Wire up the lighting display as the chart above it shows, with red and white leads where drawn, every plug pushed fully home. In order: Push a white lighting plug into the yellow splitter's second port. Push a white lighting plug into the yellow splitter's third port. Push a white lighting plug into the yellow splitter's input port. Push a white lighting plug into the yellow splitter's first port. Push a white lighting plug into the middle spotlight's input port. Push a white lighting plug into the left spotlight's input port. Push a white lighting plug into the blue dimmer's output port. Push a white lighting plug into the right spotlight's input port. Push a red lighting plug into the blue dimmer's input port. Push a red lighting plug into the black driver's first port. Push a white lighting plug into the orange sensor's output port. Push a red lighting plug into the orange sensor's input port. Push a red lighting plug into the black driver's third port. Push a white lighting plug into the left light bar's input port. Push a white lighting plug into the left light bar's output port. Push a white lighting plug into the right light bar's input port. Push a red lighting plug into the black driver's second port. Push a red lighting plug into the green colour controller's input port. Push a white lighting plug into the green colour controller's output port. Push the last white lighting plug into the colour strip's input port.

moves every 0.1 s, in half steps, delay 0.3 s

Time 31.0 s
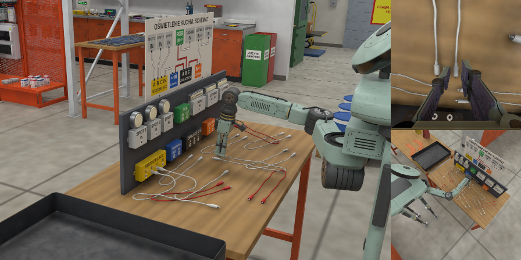C519 R533670678488599504468500405022e622621638

R500506500
hold
hold
hold
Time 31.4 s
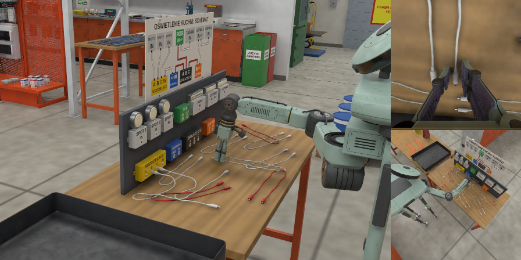C519 R533675678488599504468500405020e622623638

hold
R501498504
R502472502
R495442495
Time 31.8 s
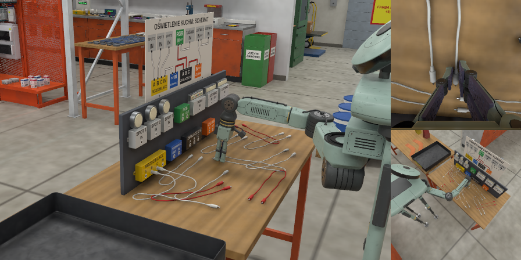C519 R533675677488599504468500405011e622624638

R478426473500502500500e482458495
R455432447500504500500e468458495
R434444424500504498500e456464494
R420460408500506500500e444470494
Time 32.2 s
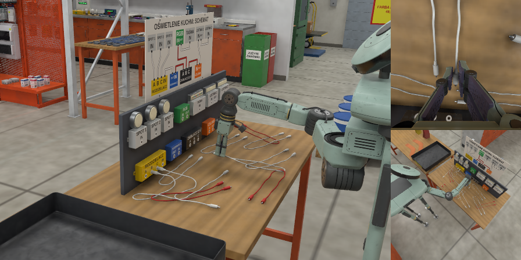C519 R532667677488599504468500405011e622621638

R414476399500506500500e436478493
R414492397500506500500e435484491
R417510401498508500500e431496490
R415524403498508502500e429504488
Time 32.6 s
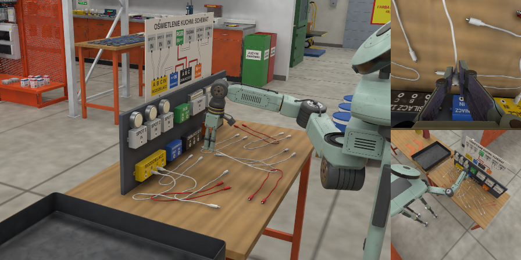C519 R517656659488599505464501407011e613613637

R414534413500506502500
R421538434500504500500
R434534466
R454528499
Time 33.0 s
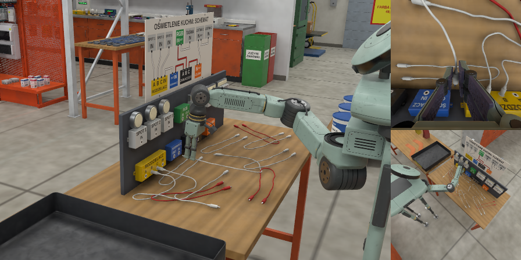C519 R499659638489599505459500409011e597611634

R477514509
R493504505
hold
hold
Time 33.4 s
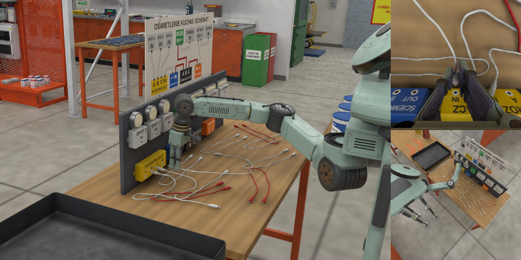C519 R486666632490599505458500409011e583615630

R500500500
hold
hold
hold
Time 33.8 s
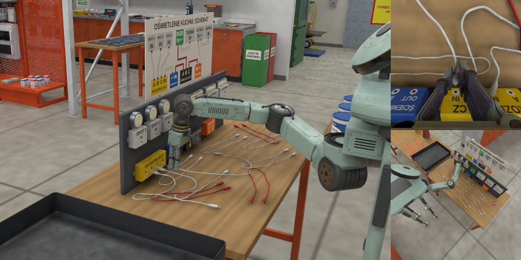C519 R486666632489599505458500409011e583616630

R489498505
R480494509500498502500e485492492
R478496509501496504500
R482498510503498505500
R487502508503500507500
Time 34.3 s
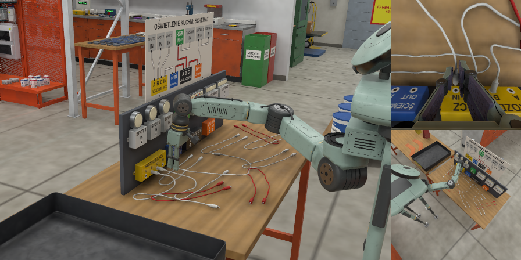C519 R485666633489599505458500409011e582616630

R485500508503500508500
R482500510
R482500510
R487500506
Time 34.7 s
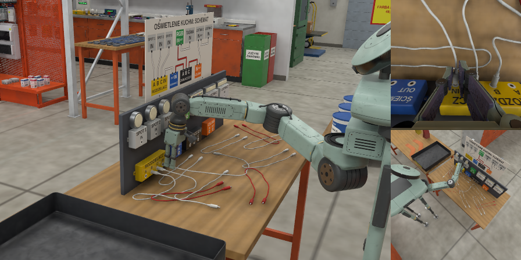C519 R482666634486599506460500408011e580615629

hold
R495500503
R500500500
hold
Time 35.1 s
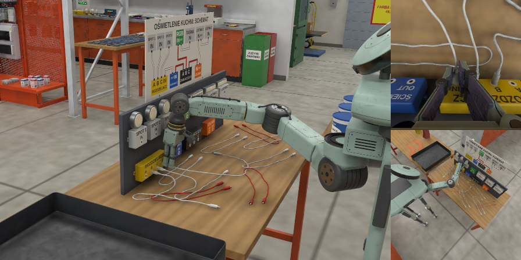C519 R480666635486599506460500409011e579616629

R500500500
hold
hold
R500500500500500500511
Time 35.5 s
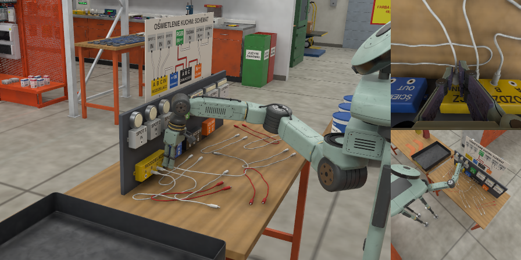C519 R481666635484599507460500409011e580616629

hold
hold
hold
hold
hold
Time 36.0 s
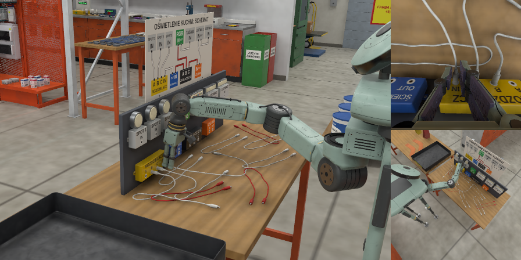C519 R481666635484599507460500409019e580616629

R509488495
R524470489
R536460499500514500500
R546460521500538500500e535468507
R548470547498558498500e532468505
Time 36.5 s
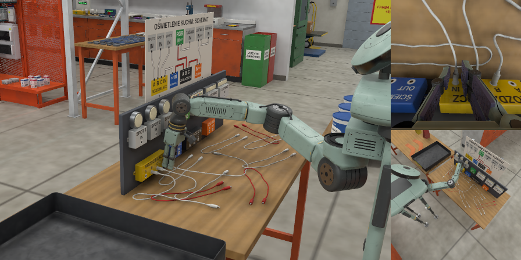C519 R481665635484598507460500409022e581615630

R547482565496574497500e522480503
R542494575496582497500e512486500
R541502579498584498500e508490499
R541508579498584498500e504498501
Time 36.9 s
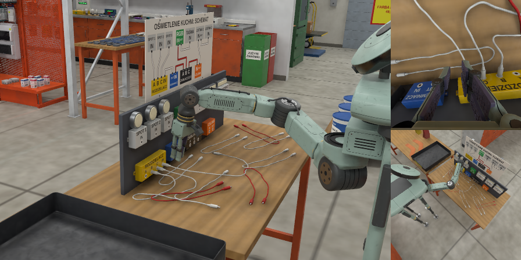C519 R490657639486599511438500422022e588609631

R539514576498584500500e500504502
R540522574498582500500e498508502
R538526572498578500500e494512501
R532524561498566500500
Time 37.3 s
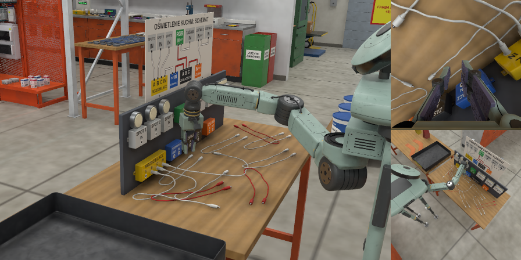C519 R500657656496599514403500474022e590608631

R522518544500548500500
R513510524500528500500
R506504511
hold
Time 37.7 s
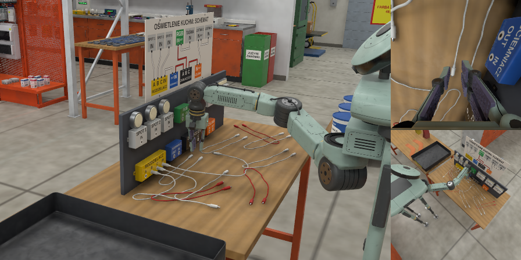C519 R508662671504599511405500531022e589610632

hold
R500524500502500500500
R500548500
R500556500
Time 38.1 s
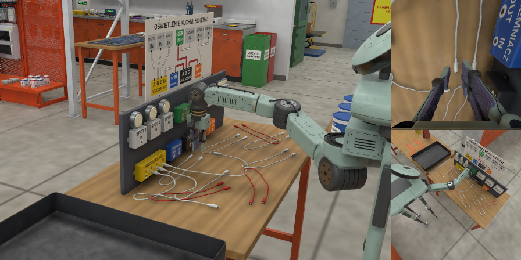C519 R509663674505599511410500543022e589612632

R498544500e501514504
R500530500
R500514500500500500478
R500506500
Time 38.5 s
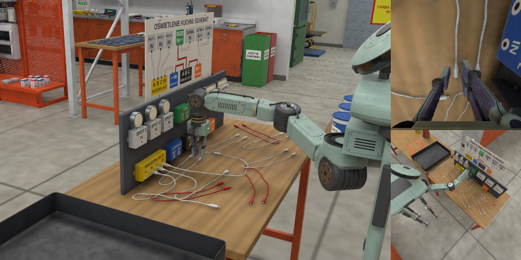C519 R509671675505599511410500543022e590616633

hold
hold
hold
hold
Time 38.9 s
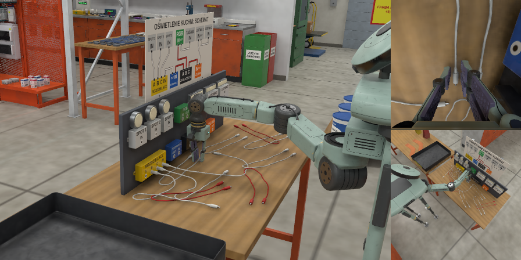C519 R509675675505599511410499543017e590617633

R500496500
R500474498
R499448496502498500500
R491432477502486500500
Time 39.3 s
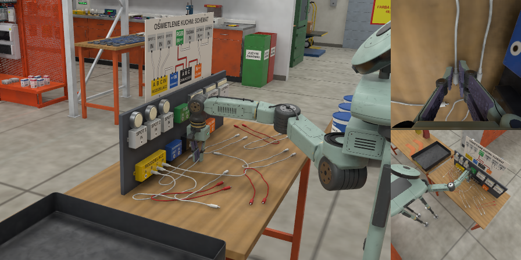C519 R509675675505599511410499543011e590617633

R481432453500470498500
R467444422498452498500e497464490
R460462401498442500500e497472492
R455470392500436500500e493482493
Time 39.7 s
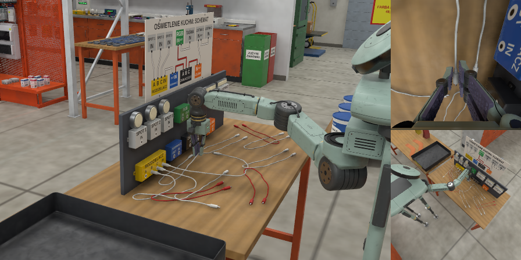C519 R509666673504599512408499539011e590613633

R453474390498432500500e485488492
R455484390498432498500e479490489
R455496389498432500500e473500490
R453508390498434500500e469512491
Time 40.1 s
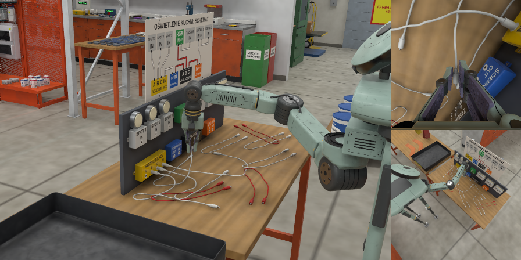C519 R500656653499599514400500499011e589607631

R453518390498432500500e463512489
R455526394500434500500
R454530396500434500500
R450532412500442500500
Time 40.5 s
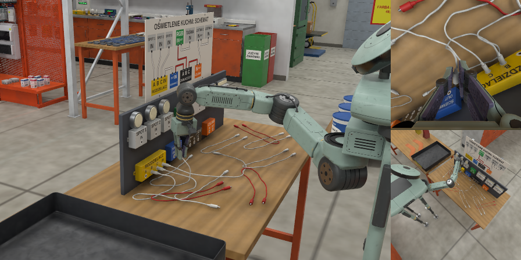C519 R491655628494599511414500449011e584606628

R449534436498454500500e451522479
R456530471498474500500e460514480
R464524499
R479514507
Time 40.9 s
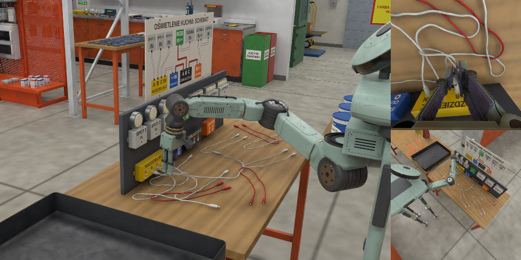C519 R480661607490599508447501415011e573611625

R493504503
hold
hold
R489498506500500502500
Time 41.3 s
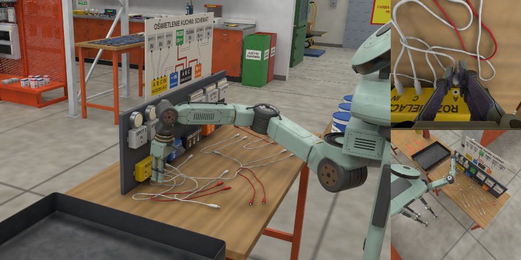C519 R473666604490599505458501409011e567614621

R478496511
R477498509499498504500
R483500508501498506500
R485500508503500507500
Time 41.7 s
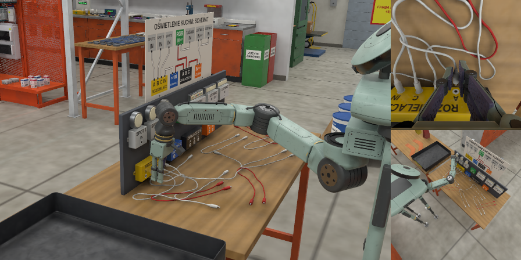C519 R472666604489599506458500409011e566614621

R485500508505500507500
R483498508503500507500
R481498507
hold
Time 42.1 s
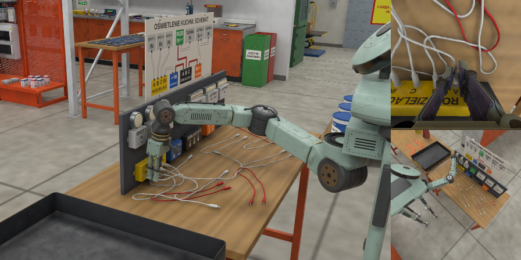C519 R468666606486599506458500409011e565615620

hold
R495500503
R500500500
hold
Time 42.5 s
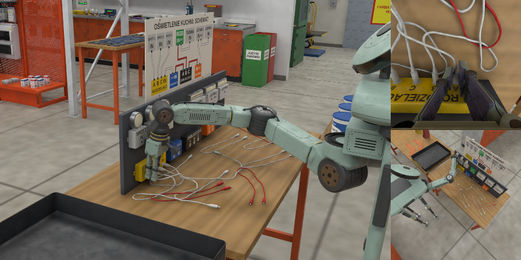C519 R467666607486599507458500409011e564615619

R500500498
hold
hold
R500500500500500500511
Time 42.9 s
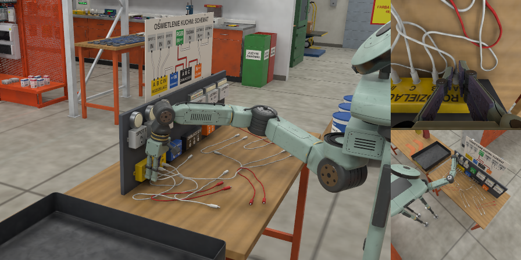C519 R467666606484598507458500409011e565615620

hold
hold
hold
R508490497
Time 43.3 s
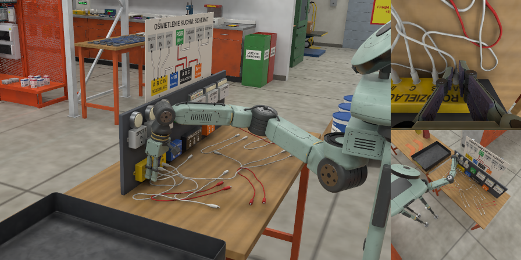C519 R467666606484598507458500409012e565615620

R524470489e519474507
R537460481500486500500
R546462476500464500500
R548472475500440498500
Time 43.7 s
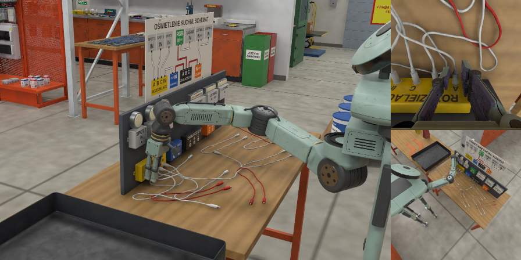C519 R468665606484598507458500409022e565615621

R546484476500424498500e537508524
R544492476498418498500e531514521
R542494476498416498500e524514516
R542494476500414498500
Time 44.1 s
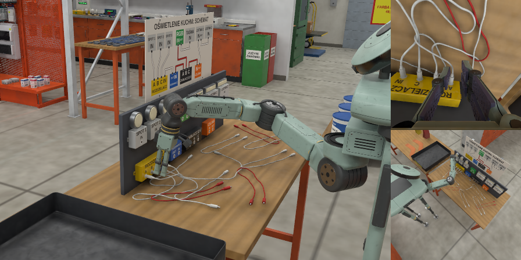C519 R477657601482598504482500402022e573611625

R540492475500416498500
R540494475501416496500e509518507
R538498475503416496500e507512505
R540502475502416498500e505514505
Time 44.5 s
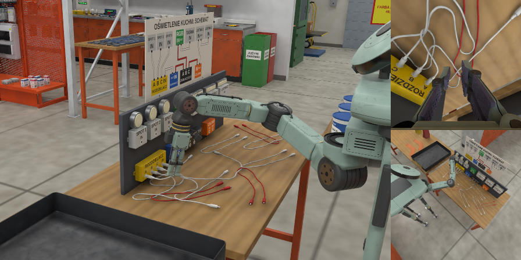C519 R486656596484599493544501410022e580614629

R540504475500416498500e503518505
R538508475500416498500e498518502
R538512473502414498500e500502500
R538512475502416500500e506488501
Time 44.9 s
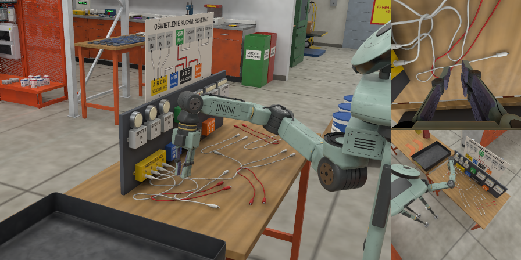C519 R495655591492599487589501454022e581618630

R540514475502416500500e510482501
R538516475502416500500e506480499
R536518473502416498500e500488498
R536516475500418500500e504482499
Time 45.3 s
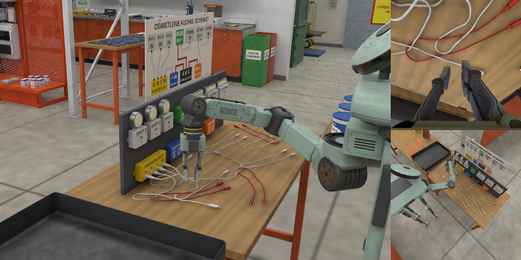C519 R503657585501599486599501516022e582619631

R538516473500418500500e502488498
R536514477500426500500e500502500
R525510483500444500500e498504500
R516506490500464500500e504492501
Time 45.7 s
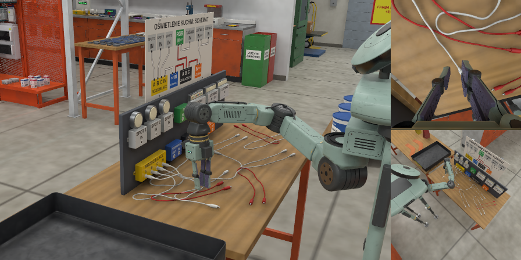C519 R512661580508599491570500571022e583615631

R509504495
hold
R500500500500500500500
hold
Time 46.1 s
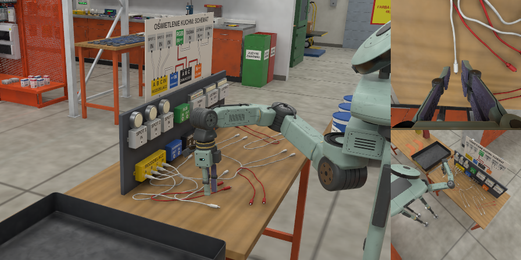C519 R518663576511599496534500594022e584614631

R498512500
R498538500
R498552500e499524504
R500548500e498520502
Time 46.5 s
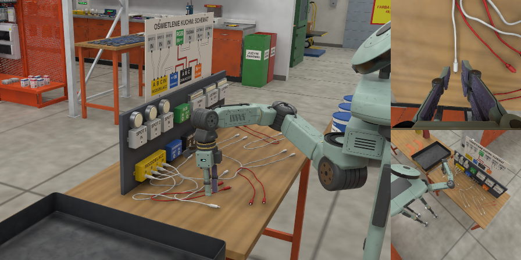C519 R518663576511599496532500595022e584614631

R500536500e500514502
R500522500
R500510500500500500478
R500502500
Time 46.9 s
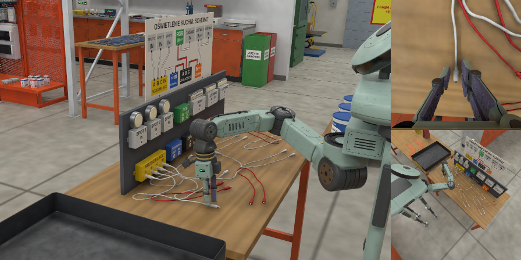C519 R518673576511599496532500595022e583618631

R500502500
hold
hold
hold
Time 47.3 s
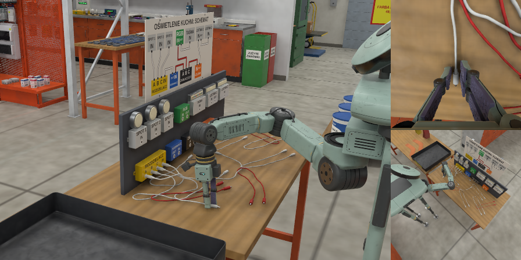C519 R518675576511599497532500595014e583619631

R500484500
R500456500
R495434507500516500500
R487428518500542500500e511456495
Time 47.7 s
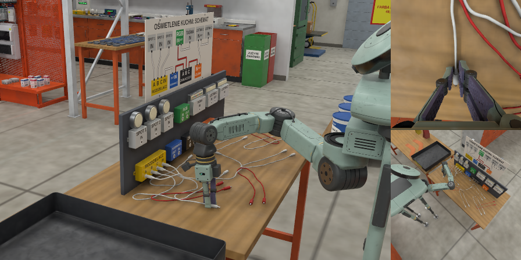C519 R518675576511599496532500595011e583620631

R480436529500564498500e515454496
R473452536500578498500e515462496
R470464540500586500500e519466497
R470466542500588502500e521466497
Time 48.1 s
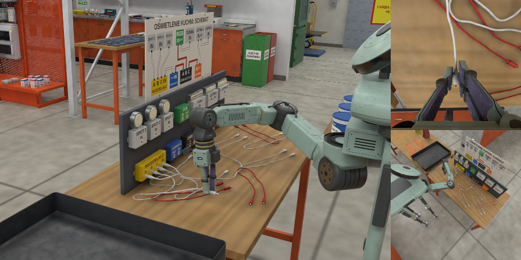C519 R516661578510599494551500586011e585613631

R472464542500588502500e519468497
R472466540500590500500e515462492
R472468540500590500500e514462490
R470466540500590500500e505486497
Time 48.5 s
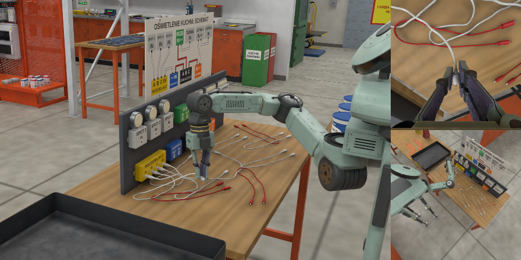C519 R509653587504599489593500538011e588605630

R470464540502590500500e500494498
R470466538502588500500e494498497
R470466538500588500500e495494495
R470466538500590500500e491490493
